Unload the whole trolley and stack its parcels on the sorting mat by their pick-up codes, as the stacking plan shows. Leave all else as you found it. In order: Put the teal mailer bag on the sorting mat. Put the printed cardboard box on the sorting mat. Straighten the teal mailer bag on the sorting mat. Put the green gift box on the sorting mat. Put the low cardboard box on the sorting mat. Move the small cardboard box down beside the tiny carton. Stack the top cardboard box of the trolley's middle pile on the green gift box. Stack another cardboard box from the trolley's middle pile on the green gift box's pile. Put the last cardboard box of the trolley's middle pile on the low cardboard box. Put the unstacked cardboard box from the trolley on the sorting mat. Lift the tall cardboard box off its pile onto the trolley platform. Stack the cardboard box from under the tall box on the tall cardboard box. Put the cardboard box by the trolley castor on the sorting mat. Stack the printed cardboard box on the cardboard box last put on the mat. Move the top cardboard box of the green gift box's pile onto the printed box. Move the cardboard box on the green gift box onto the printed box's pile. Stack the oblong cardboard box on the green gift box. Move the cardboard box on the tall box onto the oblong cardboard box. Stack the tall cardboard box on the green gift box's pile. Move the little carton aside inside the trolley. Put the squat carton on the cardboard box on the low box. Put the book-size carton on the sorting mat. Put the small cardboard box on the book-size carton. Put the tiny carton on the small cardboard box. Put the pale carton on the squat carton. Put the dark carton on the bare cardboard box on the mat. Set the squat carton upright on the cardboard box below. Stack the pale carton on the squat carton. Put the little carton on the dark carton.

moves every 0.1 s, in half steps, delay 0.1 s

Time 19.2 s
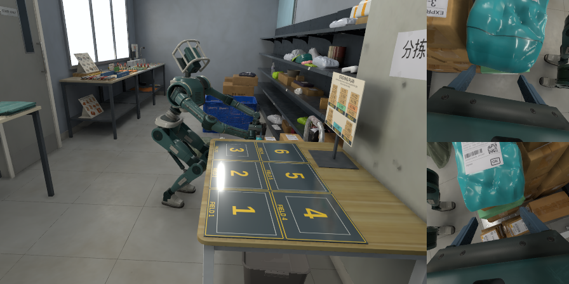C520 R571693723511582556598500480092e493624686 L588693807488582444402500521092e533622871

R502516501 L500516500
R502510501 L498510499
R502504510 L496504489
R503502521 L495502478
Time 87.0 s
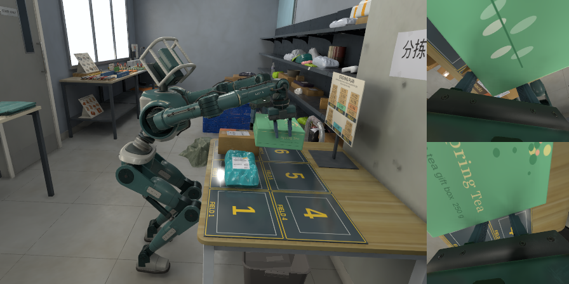C520 R579595529517598494598483493044e499558511 L560596598497600503425500433076e518564653

B524466500
B523468500
B521471500
B519473500
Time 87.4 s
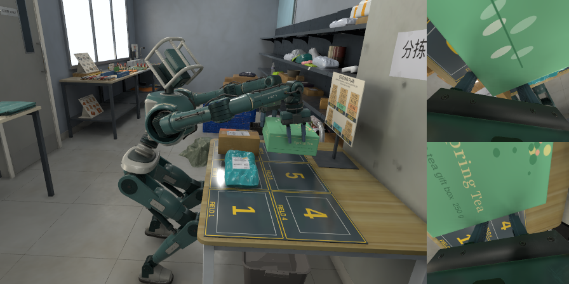C520 R588595515517598494598483493044e509558497 L570596583497600503425500433076e527564638

B517476500
B514480500
B512483500
B509487500
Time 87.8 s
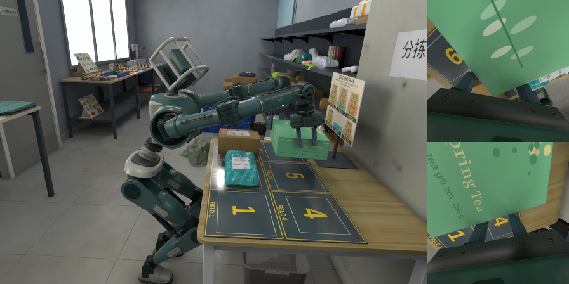C520 R595595505517598494598483493044e515558487 L576596574497600503425500433076e534564629

B507490500
B504494500
hold
hold
